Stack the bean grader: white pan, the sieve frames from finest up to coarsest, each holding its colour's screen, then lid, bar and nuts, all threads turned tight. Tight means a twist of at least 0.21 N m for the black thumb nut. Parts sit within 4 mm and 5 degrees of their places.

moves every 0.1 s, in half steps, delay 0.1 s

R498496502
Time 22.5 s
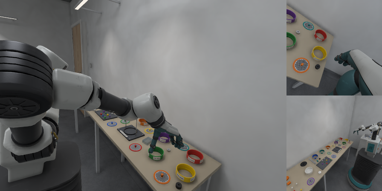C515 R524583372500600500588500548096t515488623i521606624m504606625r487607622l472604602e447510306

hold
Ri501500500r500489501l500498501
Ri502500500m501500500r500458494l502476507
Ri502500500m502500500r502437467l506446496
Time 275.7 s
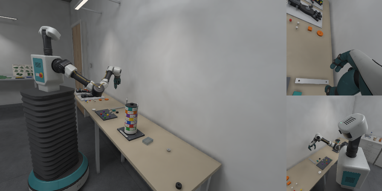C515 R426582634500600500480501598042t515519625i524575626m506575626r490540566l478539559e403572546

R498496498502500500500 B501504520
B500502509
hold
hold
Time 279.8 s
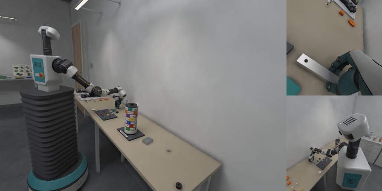C515 R432646643500600500443500582022t515527626i524563626m506563626r490540566l478539559e389583575

Rt501514496i499492498m500495498r500500499
Rt502524492i498486496m500491495r500500497l501501498
Rt504533487i497483494m500487493
Rt504532488r500500497l501501497
R498498498m499487494r500500497
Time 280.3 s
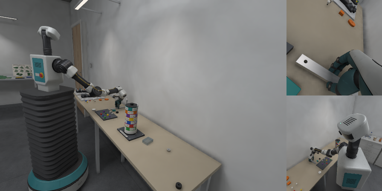C515 R432646644500600500443500582018t514529625i524561626m507562625r490540563l479540557e389583575

R498484498l500500498
R498464498r500500497l500500498
R498432500500502500500
R500406500500504500500r500501497l500501498
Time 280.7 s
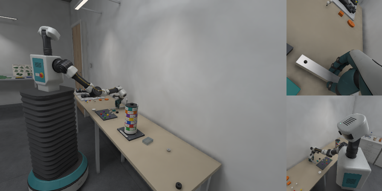C515 R432643643500600500443500582018t514529625i524561626m506562625r490540560l479540555e389583574

R504388503500512500500
R507386507500522500500r500501498l500501498
R512388512500530500500
R514386514500532500500
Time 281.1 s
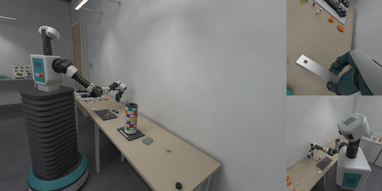C515 R433623644500600500450500587018t514529625i524561626m506562625r490541558l478541553e393581567

R514388512500532500500r499501499l500501499
R512390512500530500500
R511402510500526500500
R507422507500520500500t505531488r500502499
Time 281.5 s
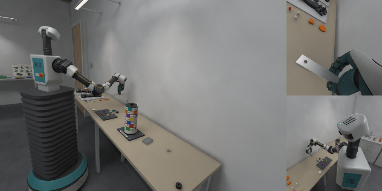C515 R437601647500600500471500596018t514529625i523561626m506562625r490542556l478542551e398576566

R503448505500514500500
hold
hold
hold
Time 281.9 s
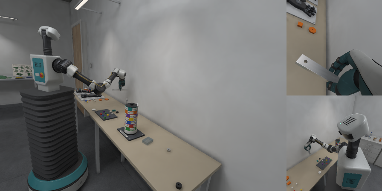C515 R438590648500600500481500598018t514529625i524562626m506562625r490543556l478542551e400573568

hold
hold
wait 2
B499500497
B497498487
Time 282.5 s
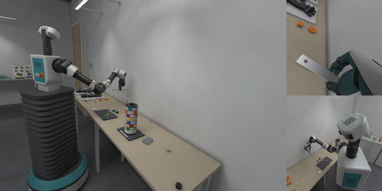C515 R438590648500600500481500598018t514529625i524562626m506562625r490543556l478542551e400573568

R496494497 B495497472
R497494493 B492495458
B489494446
B487493437
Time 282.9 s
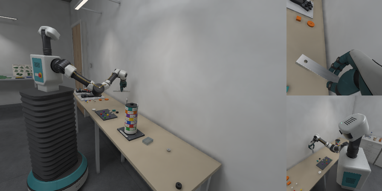C515 R445590631500600500491501600018t514529625i524562626m506562625r490543556l478542551e400573557

B486493430
B485493427
B485493428
B486493430
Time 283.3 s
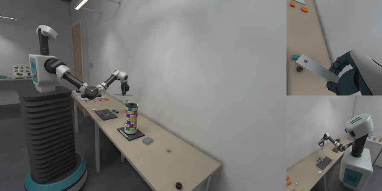C515 R456590584500600500515500599018t514529625i524562626m506562625r490543556l478542551e393573521

B488493437
B489494446
B491495458
B494497471
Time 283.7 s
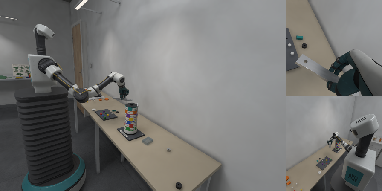C515 R457590551500600500531500595018t514529625i524562626m506562625r490543556l478542551e385573499

B497499485
hold
hold
hold
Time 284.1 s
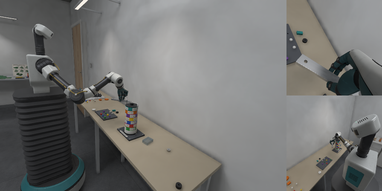C515 R456590546500600500533500594018t514529625i524562626m506562625r490543556l478542551e383573496

hold
hold
hold
hold
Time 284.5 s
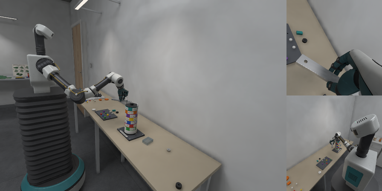C515 R456590546500600500533500594018t514529625i524562626m506562625r490543556l478542551e383573496

hold
R513478494500506500500
R531456484500514500500
R548432473500522500500
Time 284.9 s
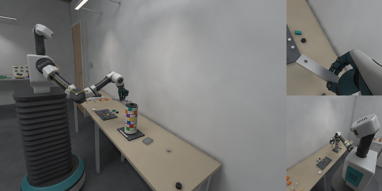C515 R458588545500600500536500593018t514529625i524562626m506562625r490543556l478542551e384573497

R558420466500528500500
R559416454500532498500
R555424441500534498500
R547444424498536500500
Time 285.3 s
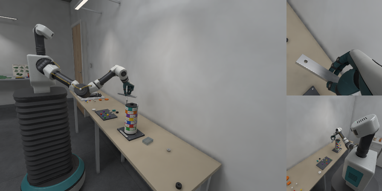C515 R472571535500600500557500582018t514529625i524562626m506562625r490543556l478542551e392560501

R540464409498536500500
R535482400500536498500
R531492401500534498500
R519504426500524500500
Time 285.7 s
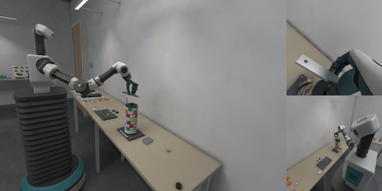C515 R480567518500600500574500568018t514529625i524562626m506562625r490543556l478542551e393555496

R511514453498516500500
R503522480
R499524496
R496514501
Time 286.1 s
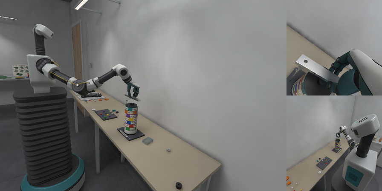C515 R483572509500600500580501560018t514529625i524562626m506562625r490543556l478542551e391555491

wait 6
R496494501
hold
hold
hold
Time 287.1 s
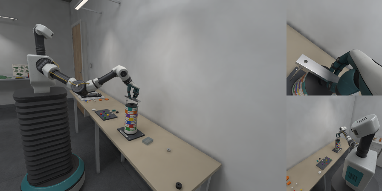C515 R483573509500600499580501560018t514529625i524562626m506562625r490543556l478542551e391555491

R496496501504504501500
R494500501506504503500
R494502499
R496504499
R496504501
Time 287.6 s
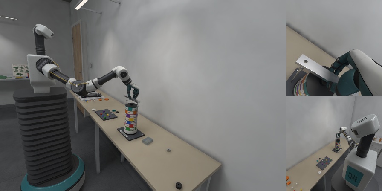C515 R482574509498600502581500559018t514529625i524562626m506562625r490543556l478542551e391556490

R496506501
R496504501
R496504499
hold
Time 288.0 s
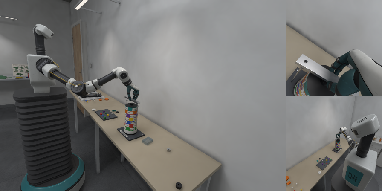C515 R482575509498600502581500559018t514529625i524562626m506562625r490543556l478542551e390556490

hold
hold
R496500501
R496508501
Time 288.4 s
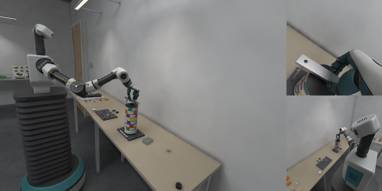C515 R482576509498600502581500559018t514529625i524562626m506562625r490543556l478542551e390557489

R496512501
R496512499
R496508499
R496506499
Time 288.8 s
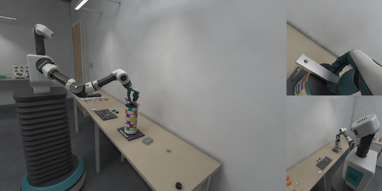C515 R482580509498600502581500559018t514529625i524562626m506562625r490543556l478542551e390558489

R496500501
hold
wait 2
Rt502516495i499491497m500493497
R496490501t499500500i500499500m500499500
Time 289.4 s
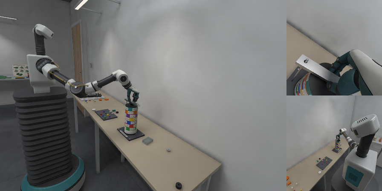C515 R482580509498600502581500559019t515529625i524562626m506562625r490543556l478542551e389558489

R496472501t500498500i500502500m500502500
R496456501t500497500i499504500m500504500
R491452507t501492499i500512499m500511499r500499502l500499501
R483458518500498500500t501488499i500515499m500514500r500496504l501498505
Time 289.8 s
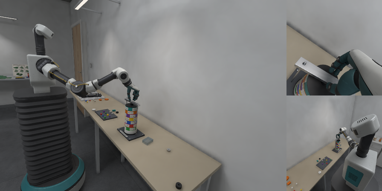C515 R482574510499600502581500559028t514524625i523567626m506567625r490543556l478542551e391556490

R468462542500492500500t501492499i500511499m500510500r500499505l500499503
R452466566500488498500t500496500i500505500r500499503l501498504
R441476584500484498500r500501504l501498503
R438490594500482500500
